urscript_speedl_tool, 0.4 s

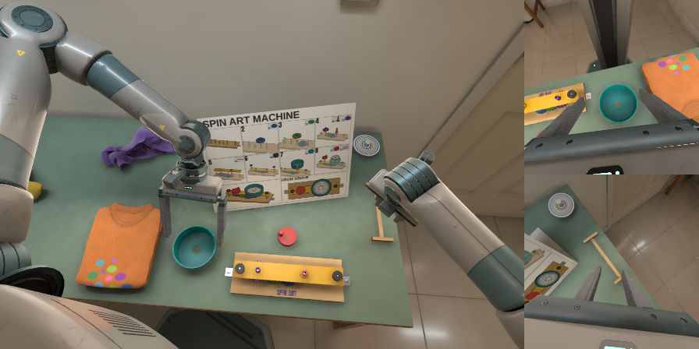R 322 709 306, 24 95 20, 65 0 -76, 49. L -186 714 240, -9 82 -57, -99 0 17, 128. Base. Camera 832, -1 86 51, 100 2 0

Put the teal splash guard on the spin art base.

speedl(in_tool([0.140, -0.057, 0.051, 0.26, 0.34, -0.57]), a=5) # right
rq_move(152) # right
speedl(in_tool([-0.032, 0.040, 0.012, 0.43, 0.27, -0.50]), a=5) # left
rq_move(0) # left
set_base([0.000, 0.000, 0.000])
